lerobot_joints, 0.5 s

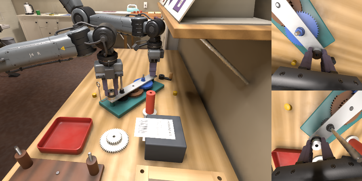R joints 5 3 -28 99 22 -103 79, 419 -103 91, 0 0 -100, 95 31 0, 27. L joints 30 -6 -11 61 -14 -91 31, 581 108 79, 0 0 -100, -9 100 0, 27. Torso joints 786. Base. Camera 560 -580 409, -8 84 -54, 100 9 0
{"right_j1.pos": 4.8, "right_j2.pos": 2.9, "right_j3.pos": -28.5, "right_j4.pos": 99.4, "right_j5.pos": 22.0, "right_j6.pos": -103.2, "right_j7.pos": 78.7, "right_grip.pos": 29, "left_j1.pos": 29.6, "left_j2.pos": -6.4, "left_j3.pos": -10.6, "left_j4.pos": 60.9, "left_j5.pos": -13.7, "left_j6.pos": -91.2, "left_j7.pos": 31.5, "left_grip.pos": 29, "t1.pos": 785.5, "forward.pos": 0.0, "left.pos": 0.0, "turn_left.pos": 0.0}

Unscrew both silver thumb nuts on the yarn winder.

{"right_j1.pos": 7.4, "right_j2.pos": 5.5, "right_j3.pos": -34.5, "right_j4.pos": 98.3, "right_j5.pos": 37.3, "right_j6.pos": -104.0, "right_j7.pos": 107.0, "right_grip.pos": 45, "left_j1.pos": 31.5, "left_j2.pos": -5.5, "left_j3.pos": -8.8, "left_j4.pos": 58.3, "left_j5.pos": -31.1, "left_j6.pos": -90.3, "left_j7.pos": 9.5, "left_grip.pos": 45, "t1.pos": 785.5, "forward.pos": 0.0, "left.pos": 0.1, "turn_left.pos": 0.0}
